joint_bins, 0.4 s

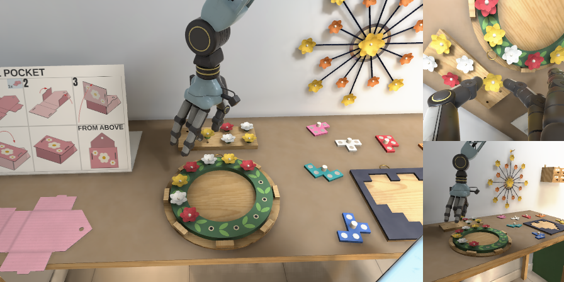R joints 12 45 23 106 -27 34 -72, 708 72 91, 1 3 -100, -17 99 3, 39, tips 0 -33 176, 30 109 170, 0 29 178, -30 99 174. Torso joints 500. Camera 162 425 593, 64 -43 -64, -56 -83 -1

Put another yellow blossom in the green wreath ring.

108 111 123 165 126 105 155 40 128 128 128 128 124 131 128 128 128 128 127 129 128
